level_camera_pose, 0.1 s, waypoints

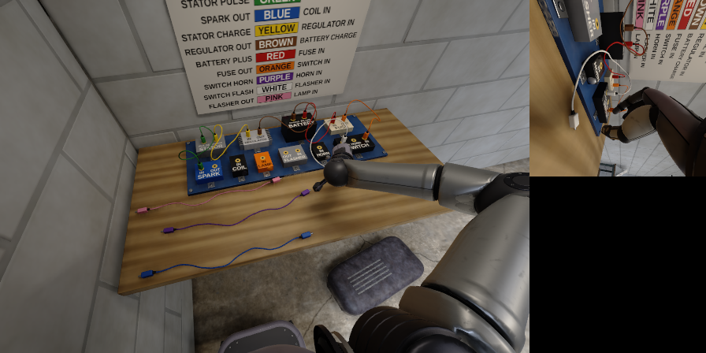R 266 528 484, 63 73 27, -13 -24 96, 14, tips 12 20 105, 13 58 105, 6 36 62, -8 34 55. Base. Head -14 52. Camera 616, 0 78 62, 100 0 0
R567632371563573527487476596014t500500500i500500500m500500500r500500500 B500500500 E500500

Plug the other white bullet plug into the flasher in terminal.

R570636373565576499510493599014r500500499
